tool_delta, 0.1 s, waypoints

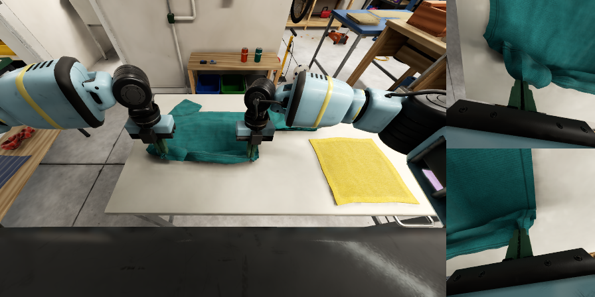R 96 438 287, 0 98 -22, 100 0 0, 2. L -191 391 269, 0 100 -9, 100 0 1, 3. Base. Head 0 55. Camera 1304, 0 82 57, 100 0 0

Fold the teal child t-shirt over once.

R520500496499480500498 L531500507501474500497 B501500500 E500497
